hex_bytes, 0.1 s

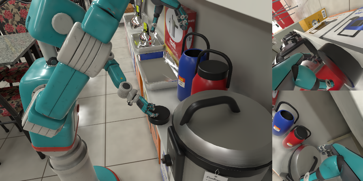R 68 141 460, 0 100 0, 99 0 13, 63, tips 10 -8 81, 14 69 82, 3 70 83, -8 70 80, -19 69 68. L 40 546 605, 88 44 18, -12 -16 98, 48, tips 13 -2 83, 18 -59 83, 4 -61 83, -7 -27 44, -14 -25 39. Camera 599, -5 58 81, 100 8 0

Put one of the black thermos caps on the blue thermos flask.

80080080080080080000080080080080080080080080080080080080080080080081C80F7A97E67A08D03BB800800800800800800800800800800800800800800800
